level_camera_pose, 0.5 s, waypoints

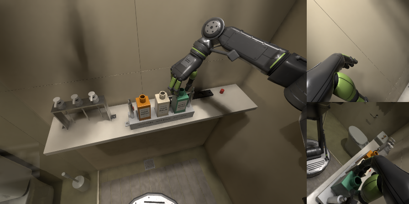R 111 374 387, 0 100 0, -86 0 -51, 37, tips 15 21 125, 23 73 126, 7 73 125, -10 41 64, -22 39 58. L -109 -124 324, 5 97 24, -20 25 -95, 96, tips 15 12 123, 21 -106 124, 4 -106 125, -13 -107 122, -28 -104 102. Base. Head 2 49. Camera 529, 0 75 66, 100 0 0
R528594347500600500414500449037t500500500i500500500m500500500r500500500l500500500 L473469331505597524480525405096t500500500i500500500m500500500r500500500l500500500 B500500500 E500500

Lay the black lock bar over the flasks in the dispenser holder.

R530591349496600502413497452037r500499501
